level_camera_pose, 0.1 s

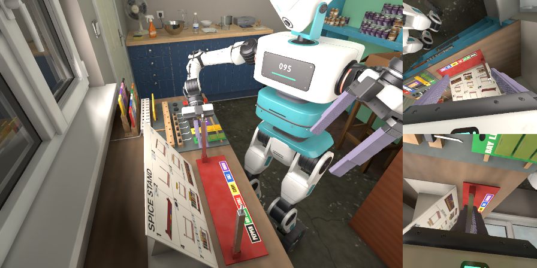R -9 567 678, 15 71 -69, 98 0 22, 15. L 271 320 364, -42 91 5, -13 -1 -99, 128. Base. Camera 664, -2 60 80, 100 3 0
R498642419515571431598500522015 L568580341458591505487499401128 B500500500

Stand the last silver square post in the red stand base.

R498642420515571431598500522028
